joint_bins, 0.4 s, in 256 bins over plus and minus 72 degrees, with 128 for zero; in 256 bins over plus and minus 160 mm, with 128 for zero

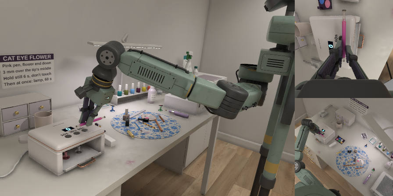R joints -85 94 74 67 -97 -87 117, 699 478 154, 37 -7 -93, -91 16 -38, 8. Torso joints 579. Base. Camera 233 1060 458, 39 -88 -28, -90 -43 9

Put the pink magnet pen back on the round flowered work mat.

126 119 126 136 131 139 125 12 128 128 128 128
